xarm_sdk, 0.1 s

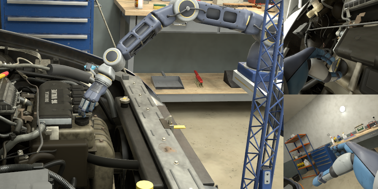R 621 -70 1018, 29 95 -9, 92 -26 29, 81, tips 13 -10 103, 18 89 104, 3 90 105, -11 90 102. L 97 857 814, 16 24 -96, 87 -49 3, 31, tips 13 -16 105, 20 -60 105, 5 -61 105, -9 -34 55. Camera -1514 973 1439, 93 -19 -32, -18 -98 5
right.set_servo_cartesian([620.6, -69.8, 1018.4, 107.6, -72.4, 146.1])
right.set_gripper_position(850)
right.move_thumb(12.5, -10.3, 103.3)
right.move_index(17.8, 89.0, 104.3)
right.move_middle(3.3, 89.6, 105.3)
right.move_ring(-10.6, 89.9, 102.2)
left.set_servo_cartesian([97.1, 857.3, 813.7, 178.5, -16.9, 60.9])
left.set_gripper_position(330)
left.move_thumb(12.7, -16.5, 104.6)
left.move_index(19.8, -60.2, 105.3)
left.move_middle(5.2, -60.5, 104.9)
left.move_ring(-8.5, -34.0, 55.2)

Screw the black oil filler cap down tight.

right.set_servo_cartesian([620.6, -70.2, 1018.0, 107.4, -72.4, 146.3])
left.set_servo_cartesian([93.3, 862.9, 802.4, 180.2, -12.2, 65.7])
left.set_gripper_position(253)
left.move_thumb(13.2, -23.5, 103.5)
left.move_index(19.7, -57.4, 104.8)
left.move_middle(5.5, -57.8, 104.4)
left.move_ring(-8.5, -34.0, 55.3)
